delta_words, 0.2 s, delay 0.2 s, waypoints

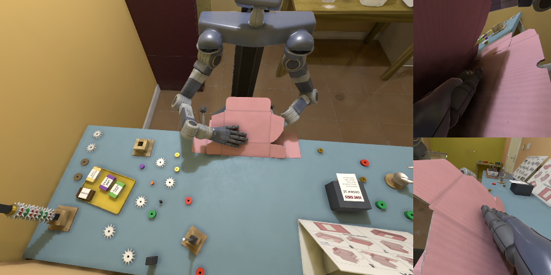R 62 844 496, 33 84 43, 92 -18 -36, 30, tips 56 104 74, 27 143 97, 5 154 101, -17 145 98, -40 122 87. L 200 926 486, -34 93 -10, 82 35 46, 30, tips 55 -104 74, 27 -143 97, 4 -154 101, -18 -145 97, -40 -122 86. Base. Camera 1641, -5 87 49, 100 6 0

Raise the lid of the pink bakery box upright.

R up 15 near 5 tipaway 1 tipleft 1 close 1t499500500i498500497m500500500r500499500l500501498 L right 3 down 9 away 1 tipaway 2 tipright 2 close 14t500500500i500500500m500508509r499506507l500501500 B500500500
